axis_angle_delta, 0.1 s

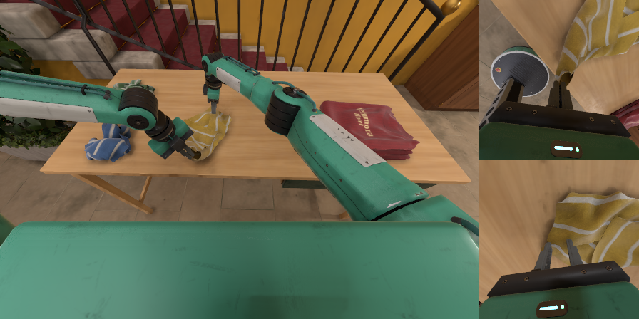R 747 126 864, 0 13 -99, -100 1 0, 31. L 426 171 942, 8 -26 -96, 69 -68 24, 2. Base. Head 0 57. Camera 125 3 1383, 54 0 -84, 0 -100 0

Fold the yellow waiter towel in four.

right position: 0.2 -0.1 -1.2; rotation: -0.15 -0.98 -0.10 0.3
left position: 0.0 -0.1 0.0; rotation: 0.82 0.55 -0.14 0.1; gripper: 0.2
base: 0.0 0.0 0.0
head: 0.0 -0.1
